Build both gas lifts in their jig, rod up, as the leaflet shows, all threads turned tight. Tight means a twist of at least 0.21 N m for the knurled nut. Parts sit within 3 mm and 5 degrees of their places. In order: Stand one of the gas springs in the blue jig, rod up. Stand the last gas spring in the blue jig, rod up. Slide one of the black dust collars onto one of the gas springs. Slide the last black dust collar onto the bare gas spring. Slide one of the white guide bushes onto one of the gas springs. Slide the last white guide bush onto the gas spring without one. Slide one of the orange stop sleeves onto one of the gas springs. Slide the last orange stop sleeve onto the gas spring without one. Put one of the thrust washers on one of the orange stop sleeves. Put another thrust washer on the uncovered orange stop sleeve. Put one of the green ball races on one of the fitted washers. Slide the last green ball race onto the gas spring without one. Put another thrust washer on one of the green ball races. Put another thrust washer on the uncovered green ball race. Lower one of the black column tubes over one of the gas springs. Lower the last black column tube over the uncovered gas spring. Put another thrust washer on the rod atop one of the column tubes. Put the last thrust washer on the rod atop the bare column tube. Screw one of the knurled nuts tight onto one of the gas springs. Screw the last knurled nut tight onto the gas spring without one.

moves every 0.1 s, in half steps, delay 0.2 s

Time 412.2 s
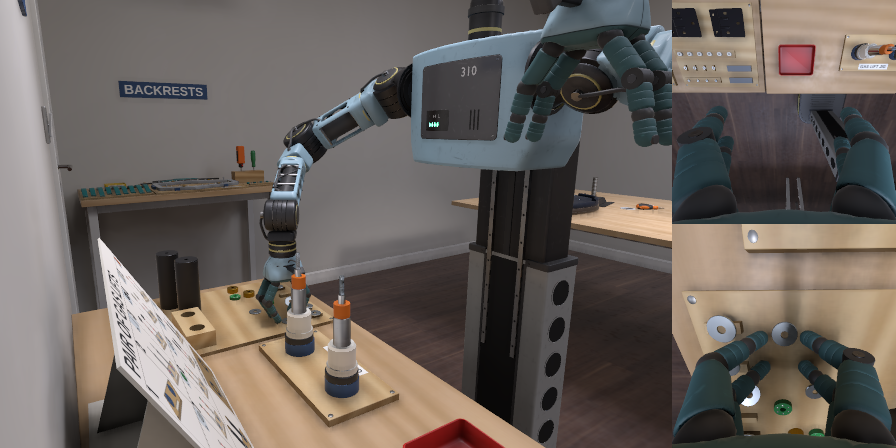C512 R471598482500600500415500447032t518476631i519524631m481524631r481476631e480508550 L562499363500600500448500585112t519566631i519434631m481434631r481566631e630478363

Rm500495500r500505500
Rt500505500i500496500m500495500r500505500
Rt500505500i500496500m500495500r500504500
Rt500505500m500495500r500505500
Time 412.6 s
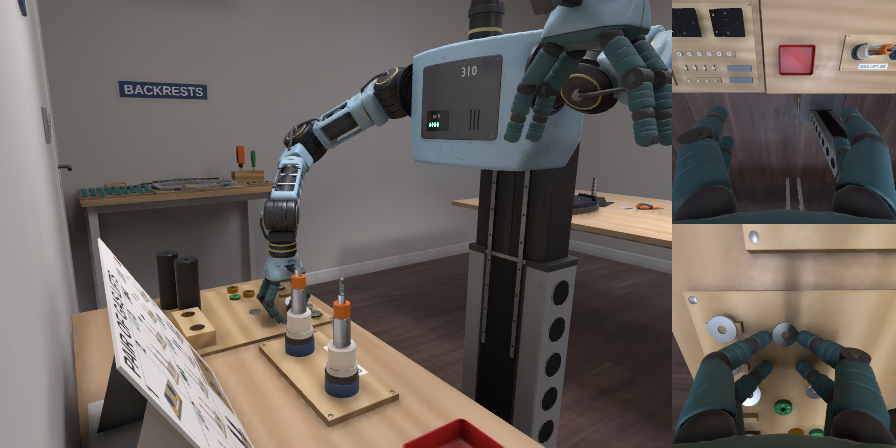C512 R472598482500600500415500447025t518480631i519521631m481521631r481479631e480508550 L562499363500600500448500585112t519566631i519434631m481434631r481566631e630478363

Rt500505500i500496500m500495500r500505500
Rt500505500m500495500
Rt500505500i500496500m500495500r500505500
Rt500505500i500496500m500495500r500505500
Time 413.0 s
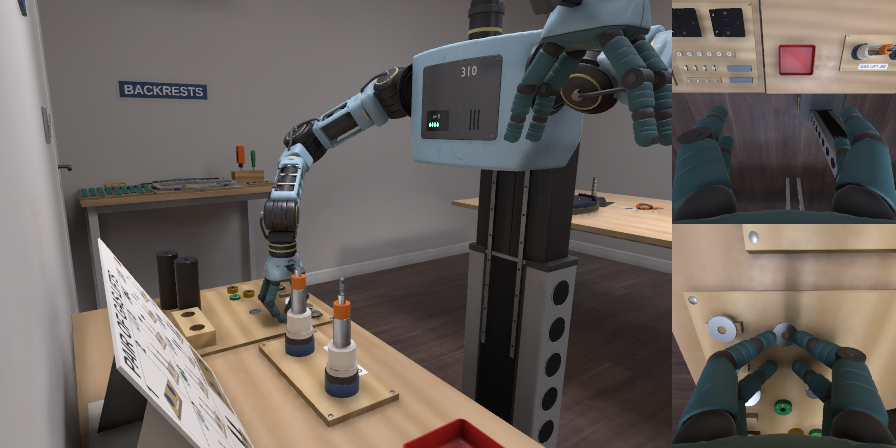C512 R472598482500600500415500447015t518485631i519516631m481516631r481485631e480508550 L562499363500600500448500585112t519566631i519434631m481434631r481566631e630478363

Rt500505500m500495500
Rt500506500i500501500m500495500r500505500
Rt500501500i500501500m500495500r500505500
Rm500495500r500505500
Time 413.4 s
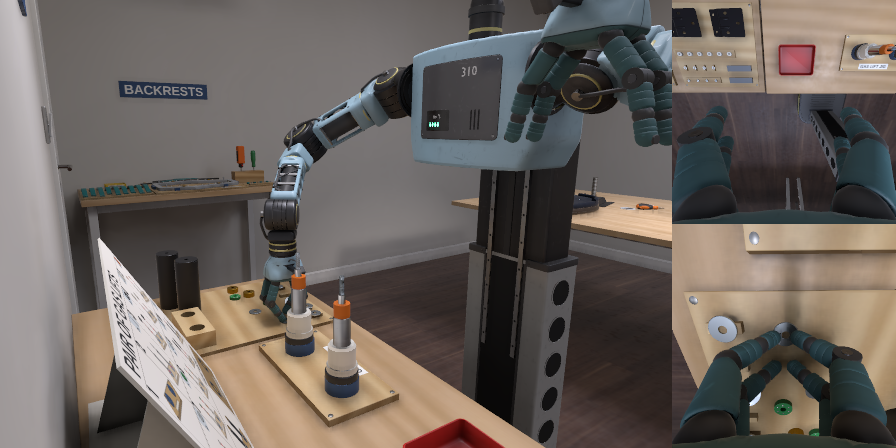C512 R472598482500600499415500447009t518489631i519514631m481511631r481489631e480508550 L562499363500600500448500585112t519566631i519434631m481434631r481566631e630478363

Rt500504499i500497499m500498499r500502499
Rt500508497i500491497m500492496r500507496
Rt500512495i500485494m500487493r500513493
Rt500512494i500483493m500486492r500514492
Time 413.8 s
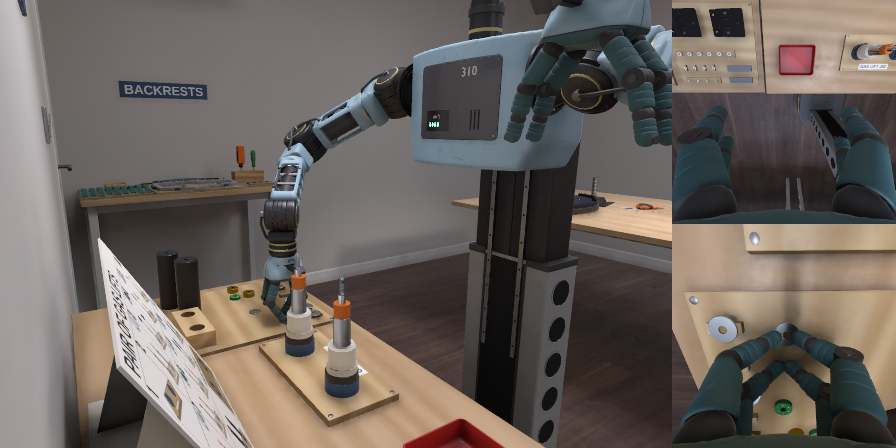C512 R472598482500600499415500447009t518490632i519516631m481507631r481493631e480508550 L562499363500600500448500585112t519566631i519434631m481434631r481566631e630478363

Rr500513493
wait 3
R499500502
R499494502
R499486502
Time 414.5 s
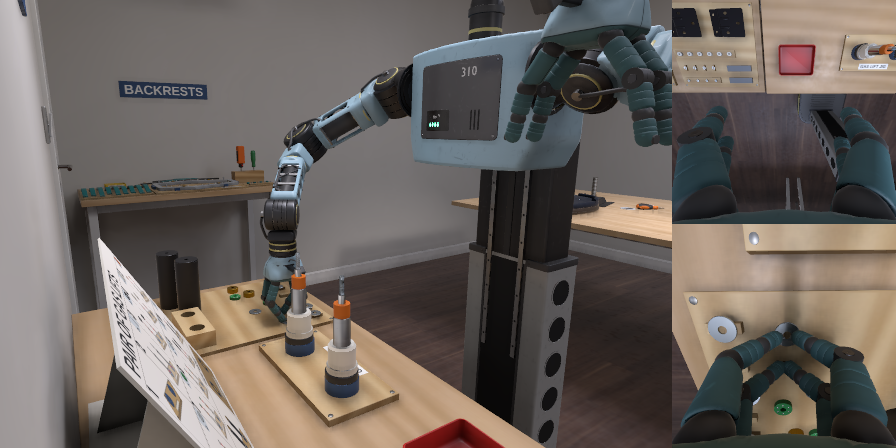C512 R472598482500600499415500447009t518491631i519516631m481506630r481495630e480508550 L562499363500600500448500585112t519566631i519434631m481434631r481566631e630478363

R502478501
R502478501
hold
hold
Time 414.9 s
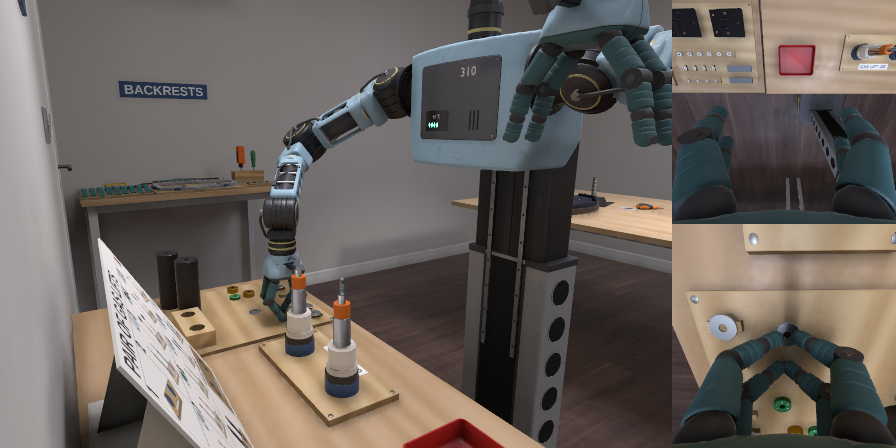C512 R471597482500600500415500447009t518491631i519516631m481506630r481495630e480508551 L562499363500600500448500585112t519566631i519434631m481434631r481566631e630478363

R501498503
hold
hold
R506476490
R513450475
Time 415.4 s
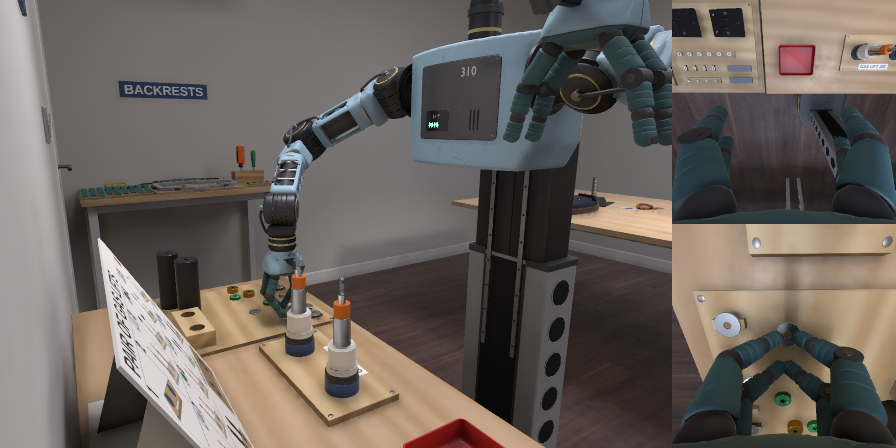C512 R471595482500600500415500447009t518491631i519516631m481506630r481495630e480507551 L562499363500600500448500585112t519566631i519434631m481434631r481566631e630478363

R520418458
R525396445
R529382438
R530374437e474474457
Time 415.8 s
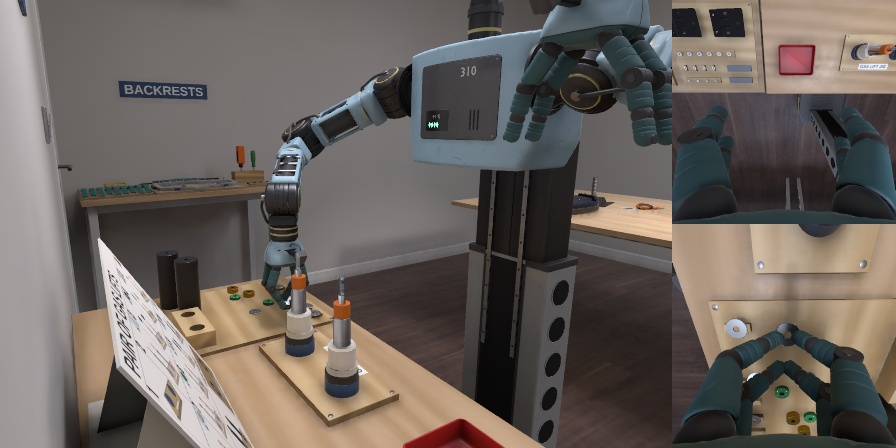C512 R473589479500600500415500447009t518491631i519516631m481506630r481495630e479506550 L562499363500600500448500585112t519566631i519434631m481434631r481566631e630478363

R533372436
R531372435
R532374433
R534378430
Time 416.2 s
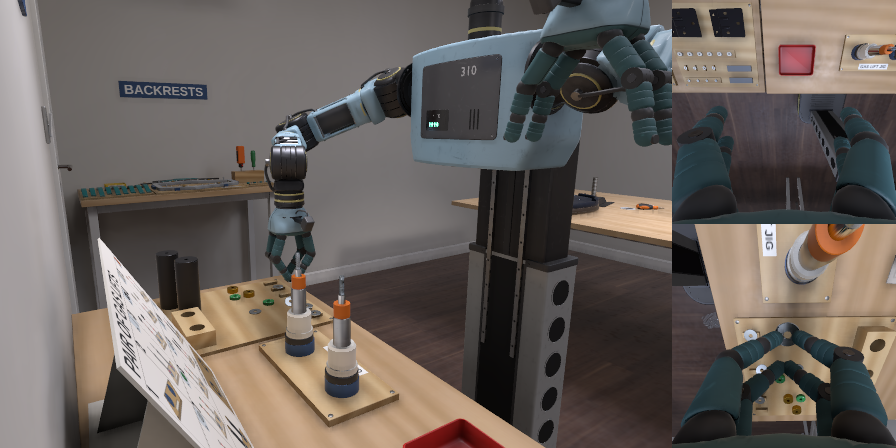C512 R477570469500600499415499447009t518491631i519516631m481506630r481495630e476502545 L562499363500600500448500585112t519566631i519434631m481434631r481566631e630478363

R540396417
R546420402
R553456387e498492366
R559486377
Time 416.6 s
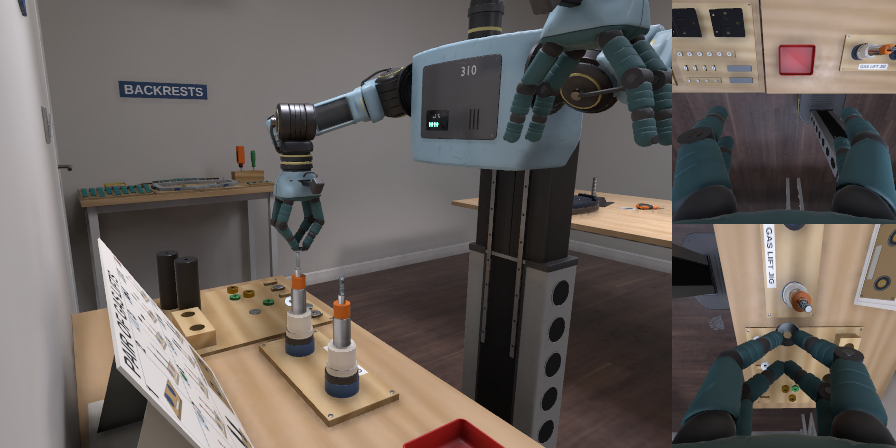C512 R483549456500600500415500447009t518491631i519516631m481506630r481495630e472499534 L562499363500600500448500585112t519566631i519434631m481434631r481566631e630478363

R561506373500500500500
R560516375
R553516390
R545514413
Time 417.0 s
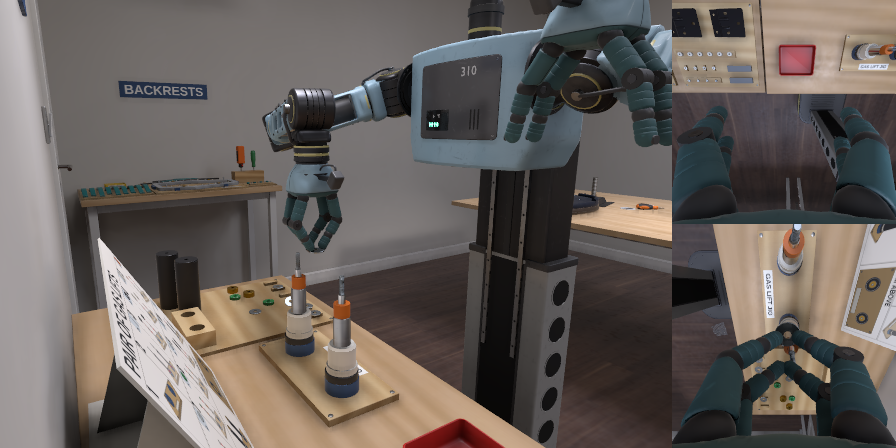C512 R491546438500600501415500447008t518491631i519516631m481506630r481495630e472498512 L562499362500600500448500585112t519566631i519434631m481434631r481566631e630478363

R527510446
R515506474
hold
hold
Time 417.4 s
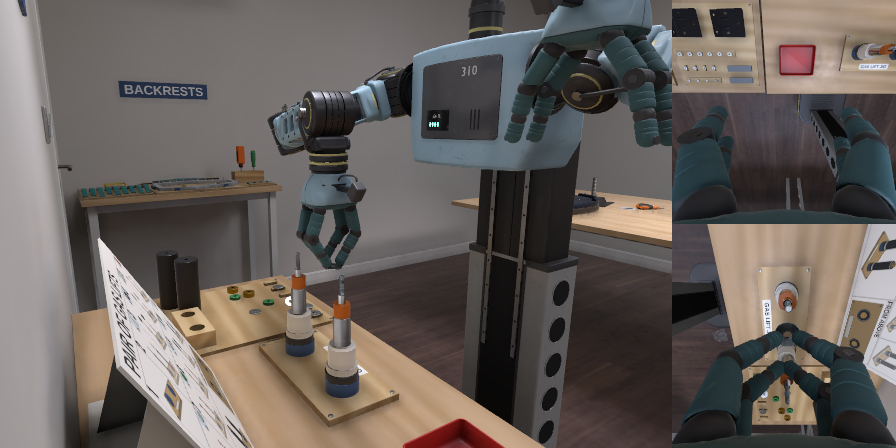C512 R498548422500600501415501447008t518491631i519516631m481506630r481495630e478499496 L562499362500600500448500585112t519566631i519434631m481434631r481566631e630478363

hold
hold
R506498494
R512498484
R516498477
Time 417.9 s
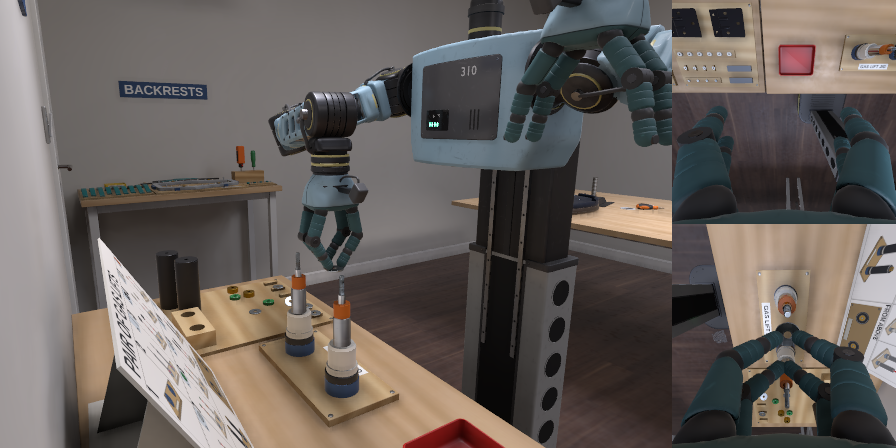C512 R499548421500600500415500447008t518491631i519516631m481506630r481495630e479500495 L562499363500600500448500585112t519566631i519434631m481434631r481566631e630478363

R516500477
R511502486
R507502492
R503504499
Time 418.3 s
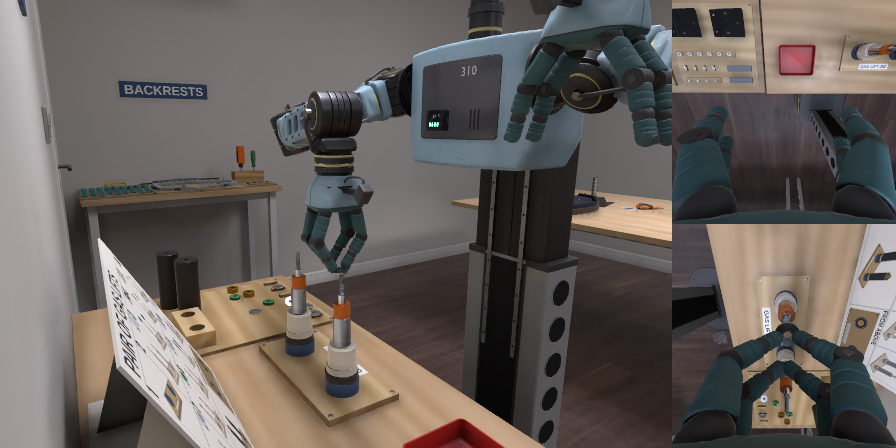C512 R501548418500600500415500447008t518491631i519516631m481506630r481495630e480499492 L562499362500600500448500585112t519566631i519434631m481434631r481566631e630478363

R502504501
R501506503
R501510503
R501516503
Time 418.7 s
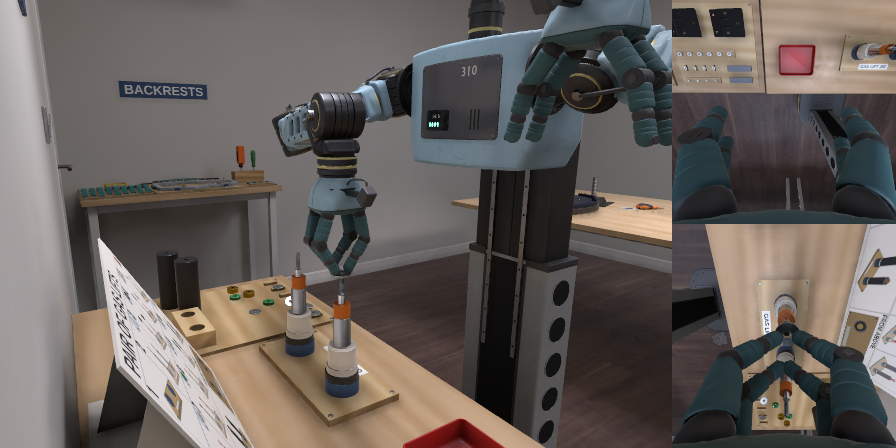C512 R501549417500600500415500447008t518491631i519516631m481506630r481495630e481500491 L562499362500600500448500585112t519566631i519434631m481434631r481566631e630478363

R501522503
R501526503
R501528503
R501528503
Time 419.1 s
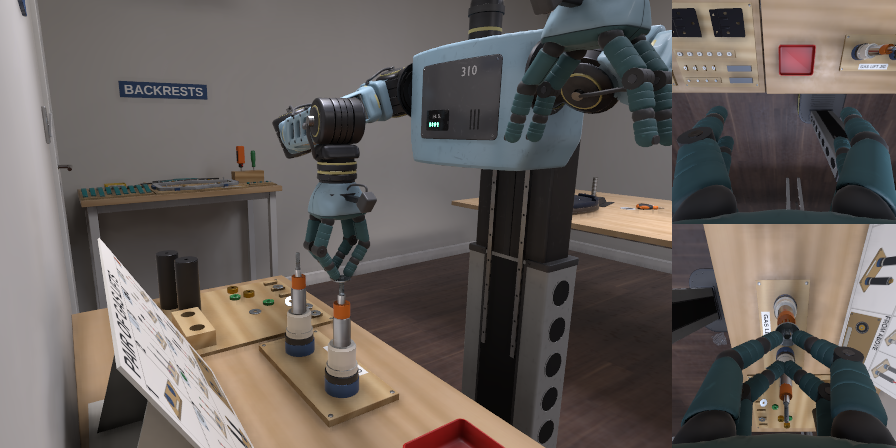C512 R501551417500600500415500447008t518491631i519516631m481506630r481495630e481501491 L562499362500600500448500585112t519566631i519434631m481434631r481566631e630478363

R501526503e502504501
R502518504
hold
hold
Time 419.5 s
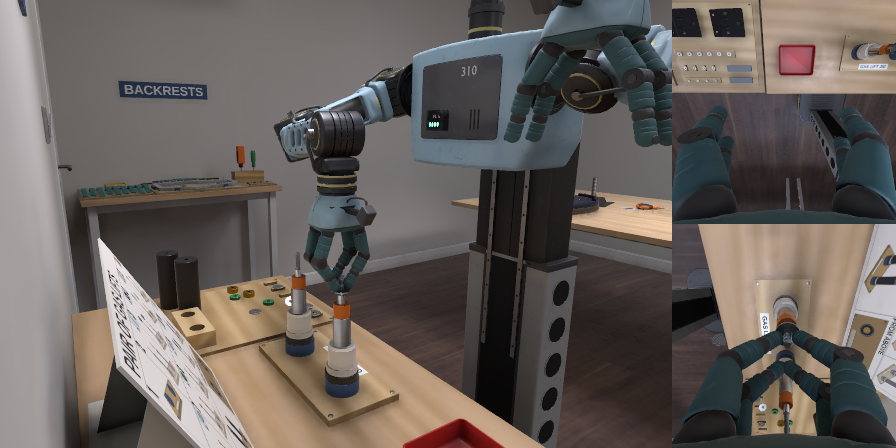C512 R501556417500600500415500447008t518491631i519516631m481506630r481495630e482502491 L562499362500600500448500585112t519566631i519434631m481434631r481566631e630478363

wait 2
Rt500509496i500485494m500490495r500510495
Rt500498499i500495498m500502499r500498499
Rt501486500i500506500m500516501r500484501
Rt501483500i500511500m500520501r500480501
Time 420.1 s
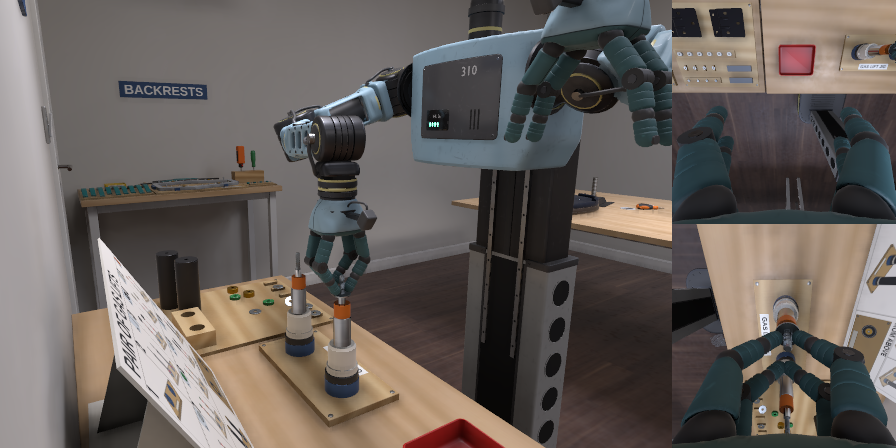C512 R501557417500600500415500447009t518491631i519516631m481506630r481494630e482502491 L562499362500600500448500585112t519566631i519434631m481434631r481566631e630478363

R501500503t500485500i500514500
Rt500493500i500508500
Ri500503500
Rr500498500
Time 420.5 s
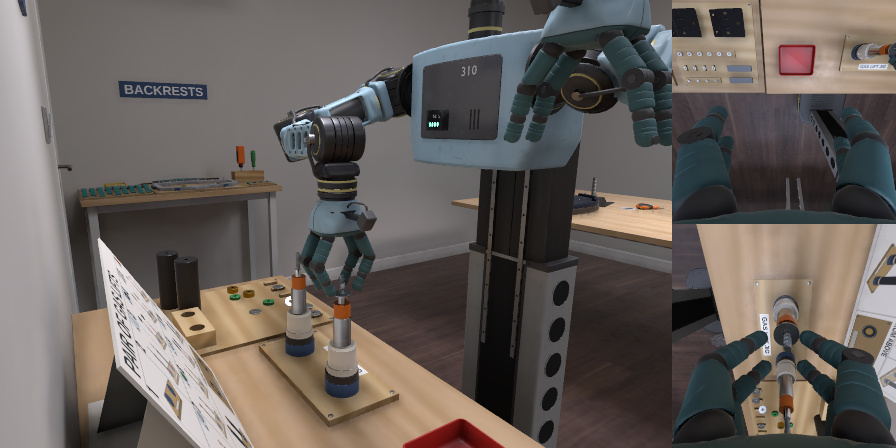C512 R501557417500600500415500447035t519475631i519525631m481524631r481476631e482502491 L562499362500600500448500585112t519566631i519434631m481434631r481566631e630478363

R496488507
R490470517500498500500
R473458542500496500500
R453458572500494500500
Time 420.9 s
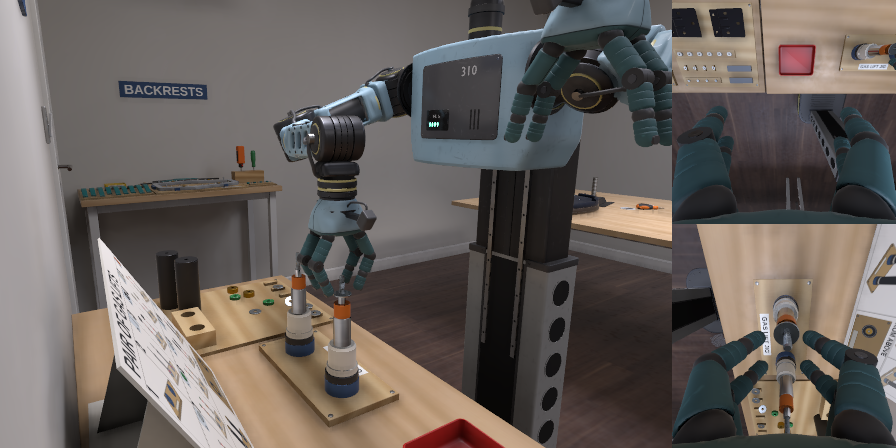C512 R501557417500600500415500447037t519474631i519527631m481526631r481474631e482502491 L562499362500600500448500585112t519566631i519434631m481434631r481566631e630478363

R437464600500490500500
R426468614500490500500
R422476621500488500500
R422486621502488501500e471484624
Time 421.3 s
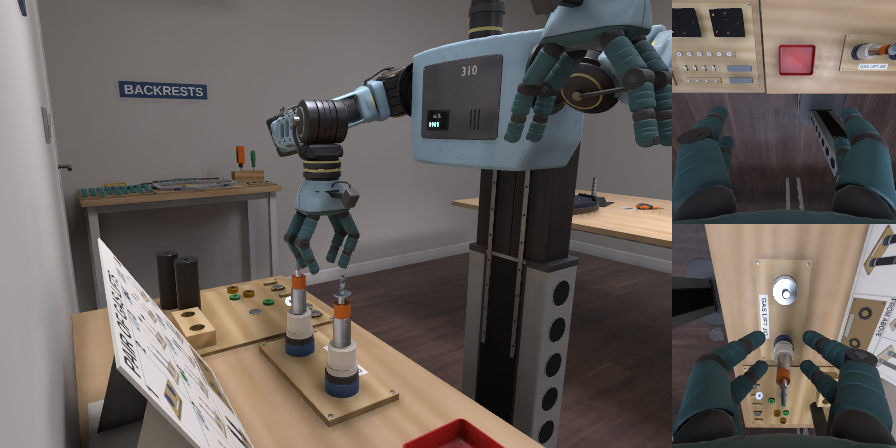C512 R494550428500600499417500444037t519474631i519527631m481526631r481474631e477500500 L562499362500600500448500585112t519566631i519434631m481434631r481566631e630478363

R424506620503488499500e482486622
R426530614503490499500e493492619
R429556609503490499500e502498610
R433574602502490501500
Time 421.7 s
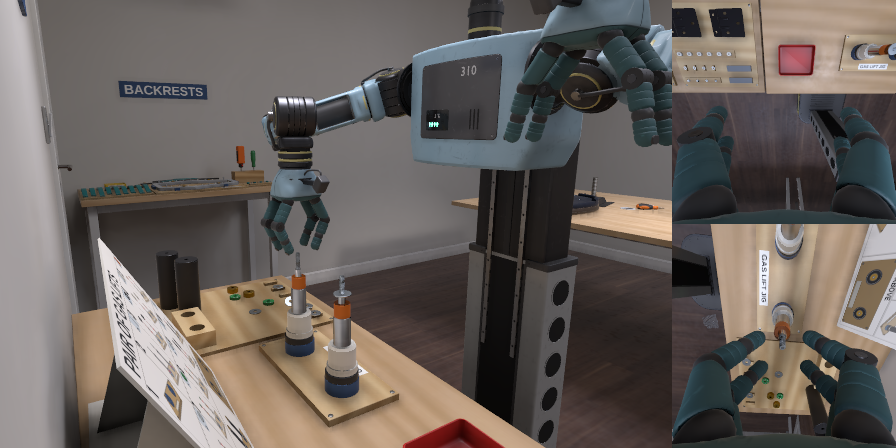C512 R482549446500600499421499439037t519474631i519527631m481526631r481474631e471498520 L562499362500600500448500585112t519566631i519434631m481434631r481566631e630478363

R437584600502490501500
R439588596500492500500
R441590595500492500500
R441592595500492500500
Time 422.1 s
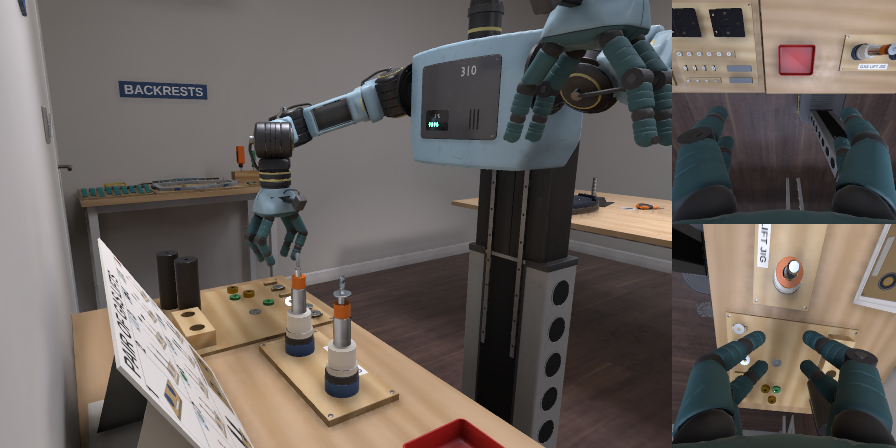C512 R472559460500600500424500435037t519474631i519527631m481526631r481474631e472499537 L562499363500600500448500585112t519566631i519434631m481434631r481566631e630478363

R440592594502490501500
R440592594499490502500
R441590593499492502500
R442590591499492502500
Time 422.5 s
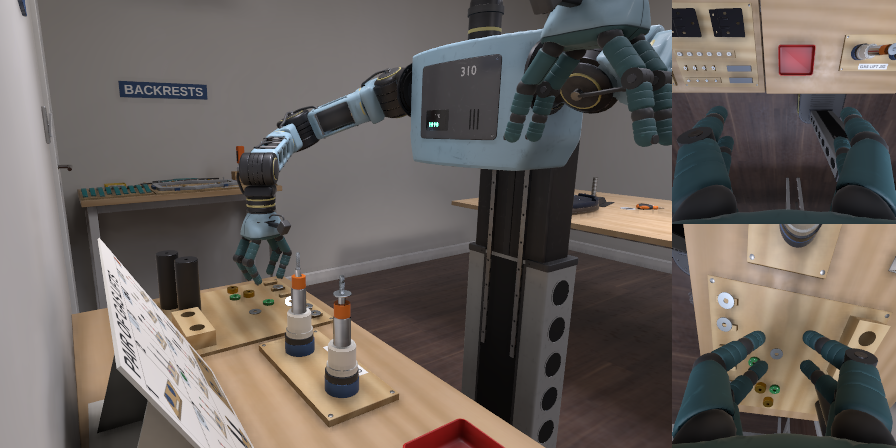C512 R461575477501600500427500431037t519474631i519527631m481526631r481474631e476500548 L562499363500600500448500585112t519566631i519434631m481434631r481566631e630478363

R448584581501492503500
R461576563
R476558541
R490534522500498500500
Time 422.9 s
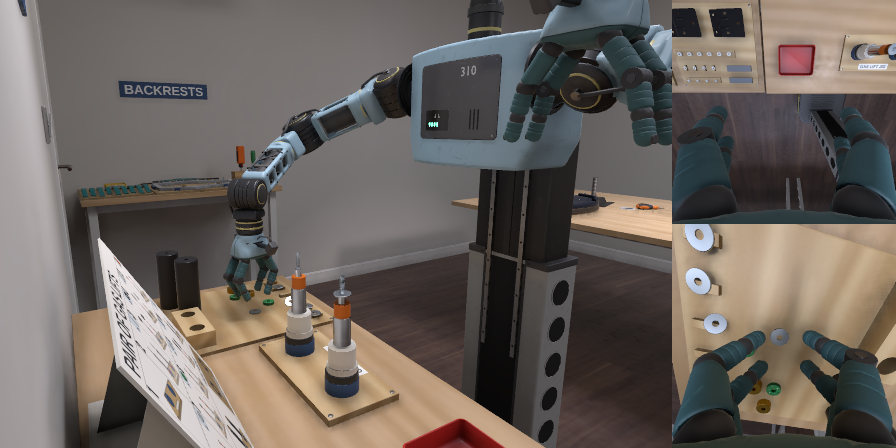C512 R452590491500600500431500428037t519474631i519527631m481526631r481474631e479502554 L562499363500600500448500585112t519566631i519434631m481434631r481566631e630478363

hold
hold
hold
hold
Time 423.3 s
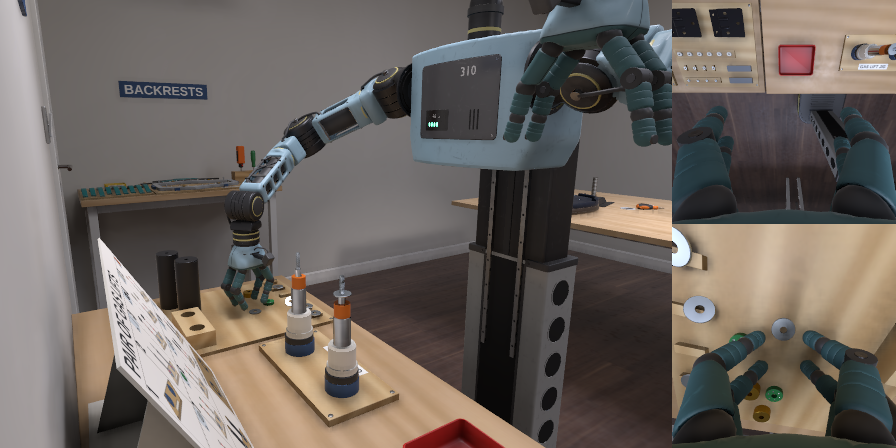C512 R450595494500600500432500427037t519474631i519527631m481526631r481474631e480504554 L562499363500600500448500585112t519566631i519434631m481434631r481566631e630478363

R500500500
hold
R502508501t500503499i500495499m500494499r500506499
R502516501t500502500i500498500m500498500r500502500
R502520501t500503500i500494499m500494499r500506499
R502516501t500499501i500501501m500500501r500499501
Rt500500501i500501501m500502501
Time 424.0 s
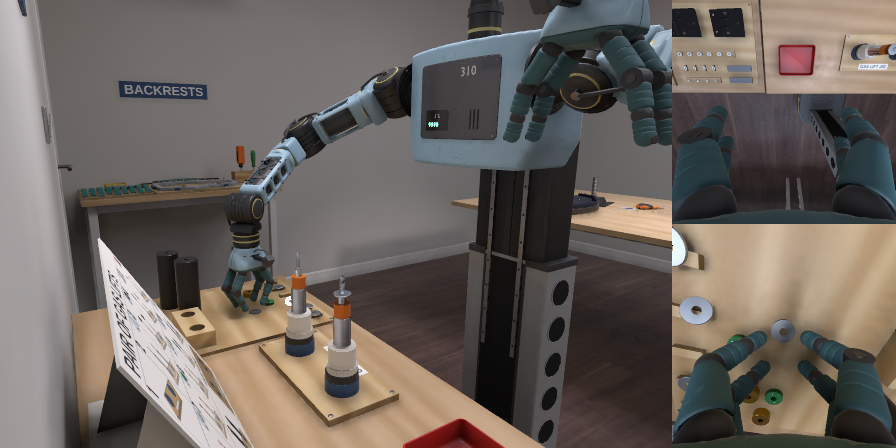C512 R450597494500600500431500427033t519475630i519524630m481523631r481476631e480504554 L562499363500600500448500585112t519566631i519434631m481434631r481566631e630478363

R502504501
hold
Rm500502500
hold
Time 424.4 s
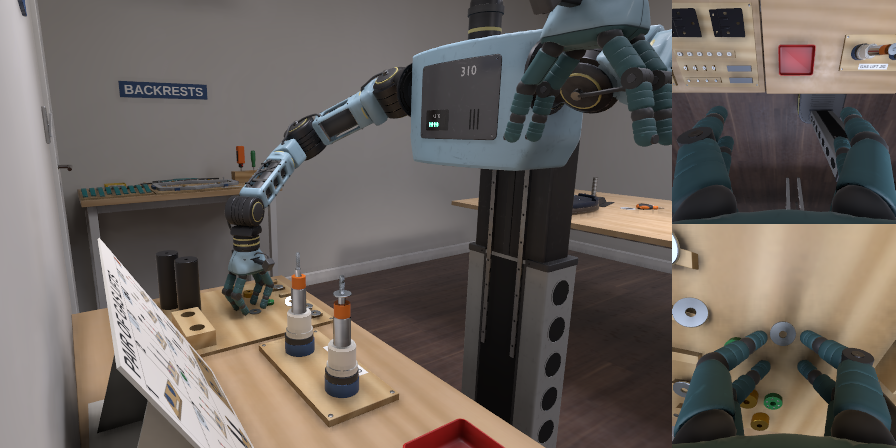C512 R450598494500600500432500427033t519476631i519524631m481523631r481477631e480505553 L562499363500600500448500585112t519566631i519434631m481434631r481566631e630478363

Rm500502500r500498500
Rt500506500i500495500m500495500r500505500
Rm500495500
Ri500494500m500495500
Rt500506500i500495500m500495500r500505500
Rt500506500i500495500m500495500r500505500
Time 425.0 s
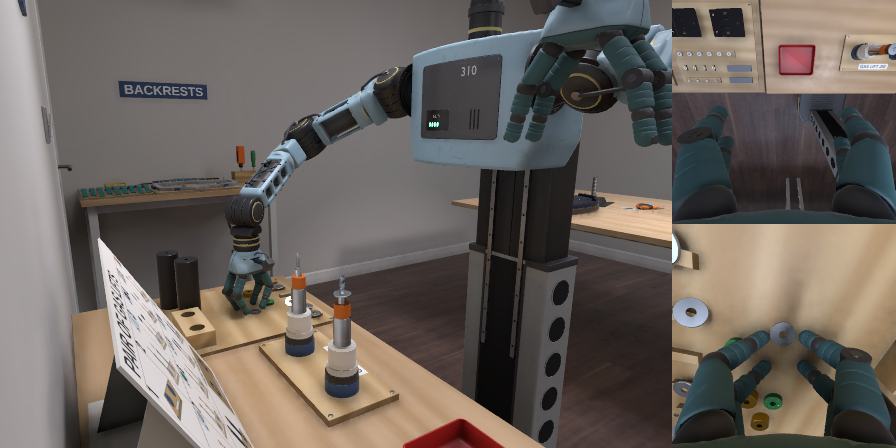C512 R450598494500600500432500427029t519478632i519523631m481523631r481478631e480505553 L562499363500600500448500585112t519566631i519434631m481434631r481566631e630478363

Rt500506500i500495500m500495500r500505500
Rt500506500i500495500m500495500r500505500
Rt500506500i500494500m500495500r500505500
Rt500507499i500494500m500495500r500505500
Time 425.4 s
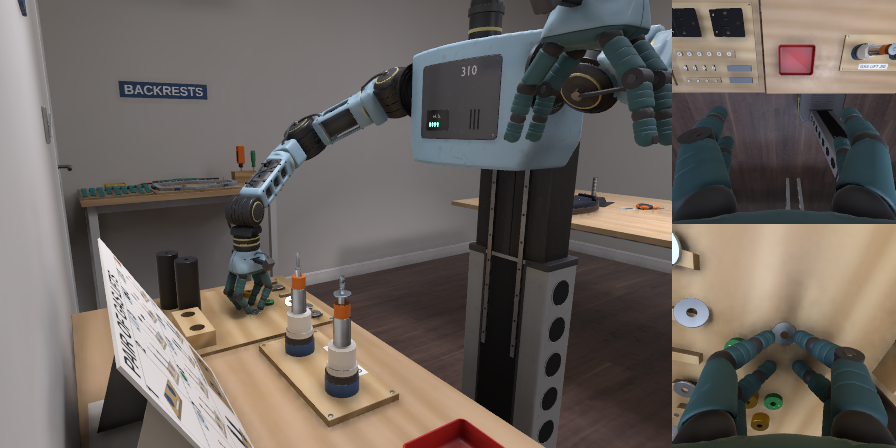C512 R450598494501600500432500427016t519484632i519516631m481516631r481484631e480505553 L562499363500600500448500585112t519566631i519434631m481434631r481566631e630478363

Rt500507499i500495500m500495500r500505500
Rt500502499i500499499m500495500r500505500
Rm500495500r500505500
Rm500495500r500505500
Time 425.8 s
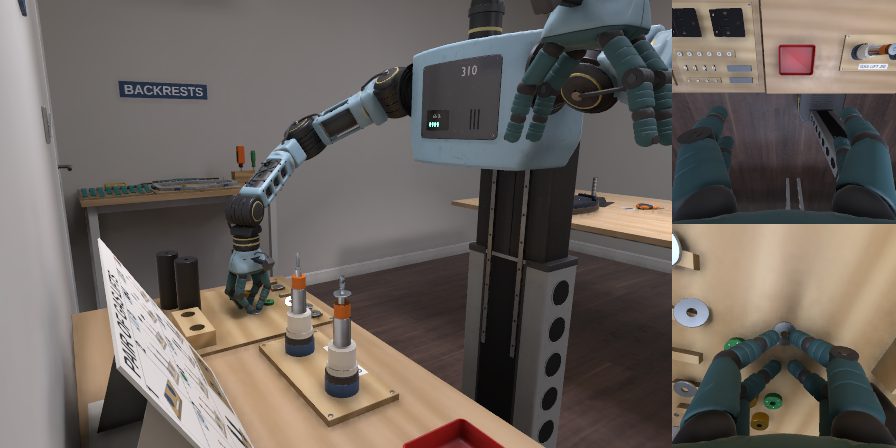C512 R450598494501600500432500427009t519488632i519513632m481511631r481490631e480505553 L562499363500600500448500585112t519566631i519434631m481434631r481566631e630478363

Rt500507498i500492498m500496498r500505498
Rt500511496i500486495m500490494r500510494
Rt500514494i500481492m500485491r500515491
Rm500486492
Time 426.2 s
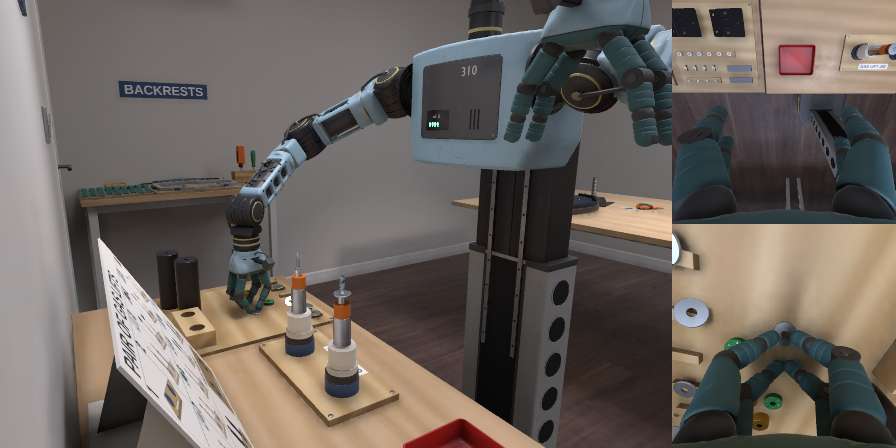C512 R450598494500600500432500427010t519488632i519514631m481507631r481493632e480505553 L562499363500600500448500585112t519566631i519434631m481434631r481566631e630478363

Rm500487493
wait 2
R502500501
R502494501e496492500
R501488503
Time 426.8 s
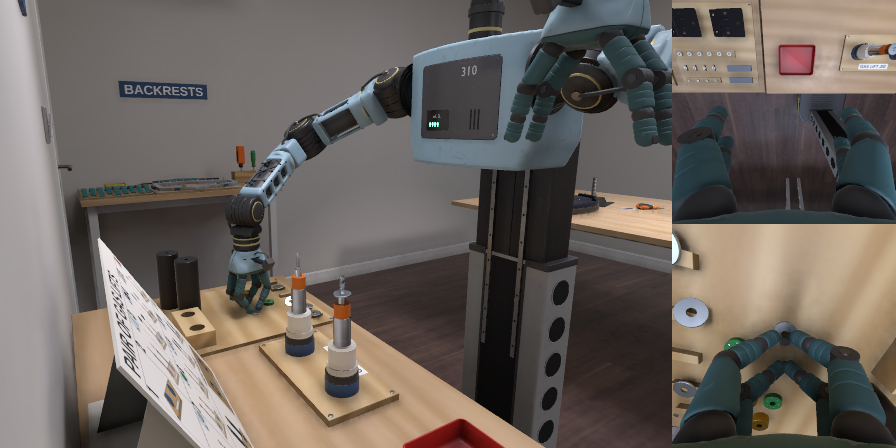C512 R450598494500600500432500427009t519488632i519514631m481506630r481495630e480505553 L562499363500600500448500585112t519566631i519434631m481434631r481566631e630478363

R501480503
R502478501
hold
hold
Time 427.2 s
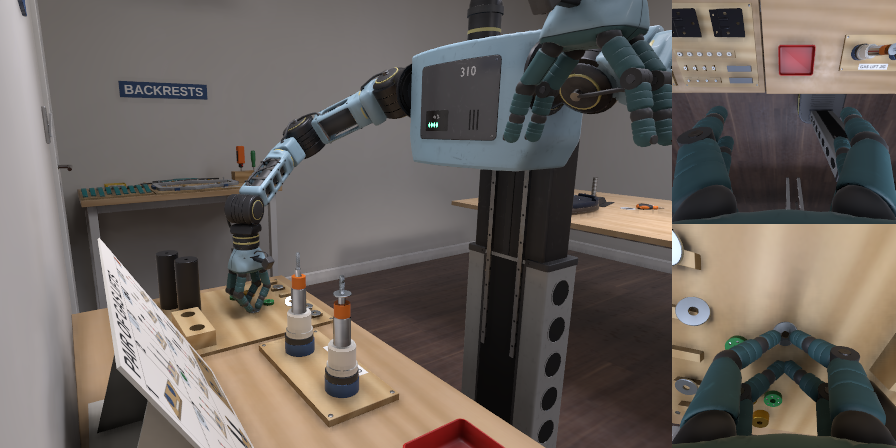C512 R450597494500600500432500427008t519489631i519514632m481506630r481495630e480504554 L562499363500600500448500585112t519566631i519434631m481434631r481566631e630478363

hold
hold
R511482486
R523462469
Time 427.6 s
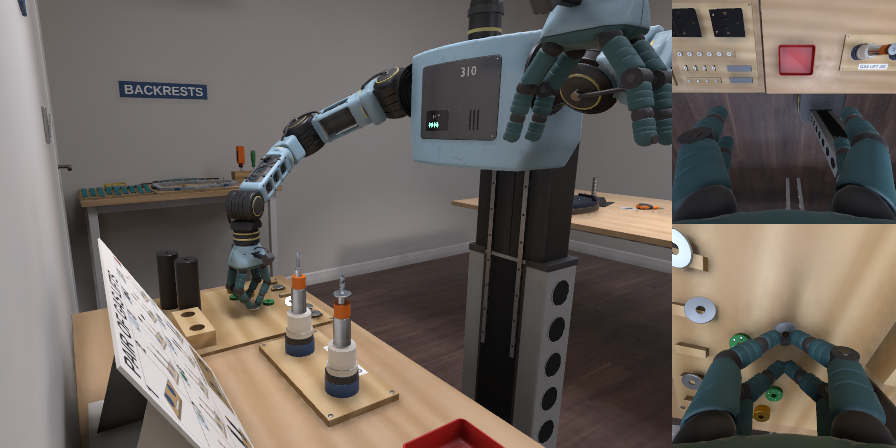C512 R450595494500600500432500427008t519489631i519514632m481506630r481495630e480503554 L562499363500600500448500585112t519566631i519434631m481434631r481566631e630478363

R536438447
R546420430
R552410419
R554406416
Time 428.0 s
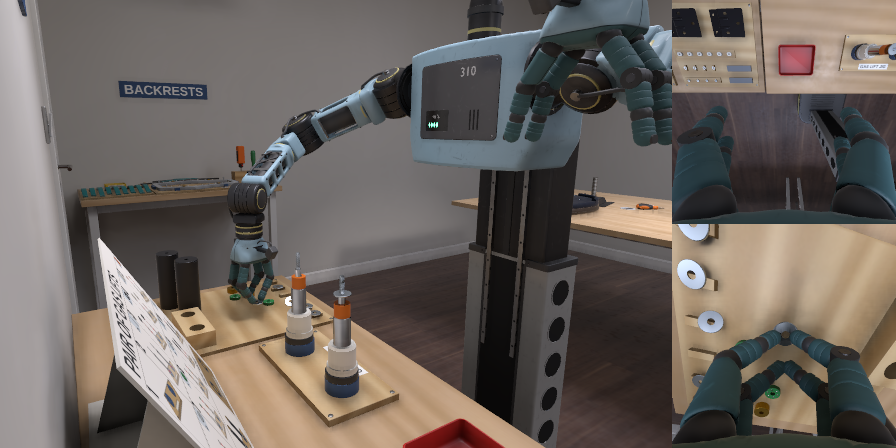C512 R453589489500600500431500427008t519489631i519514632m481506630r481495630e479502554 L562499363500600500448500585112t519566631i519434631m481434631r481566631e630478363

R555404414
R555404414e476486446
R555404414
R557404415
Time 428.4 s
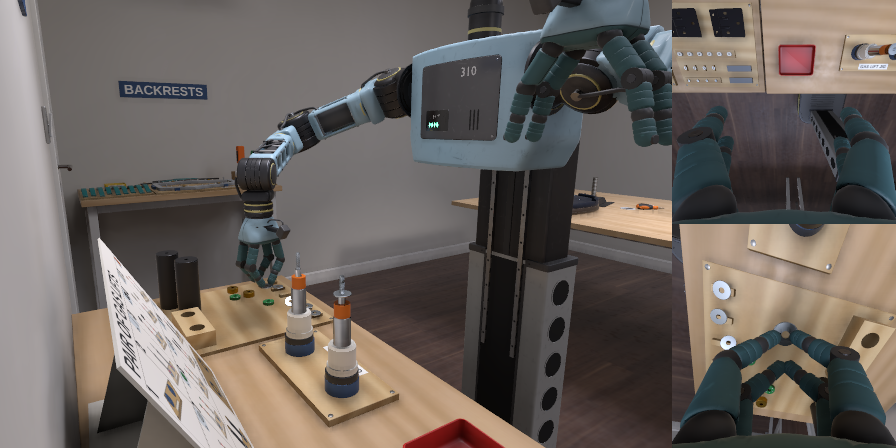C512 R460576477500600500431500427008t519489631i519514632m481506630r481495630e476501549 L562499363500600500448500585112t519566631i519434631m481434631r481566631e630478363

R557404415
R556406417
R547418428
R538434443
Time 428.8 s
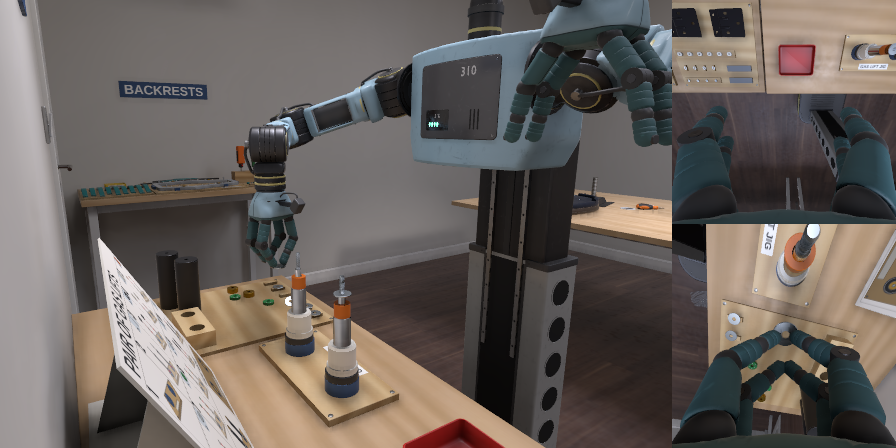C512 R470559461500600500431500427008t519489631i519514632m481506630r481495630e473499539 L562499363500600500448500585112t519566631i519434631m481434631r481566631e630478363

R525458466
hold
R505492496
hold
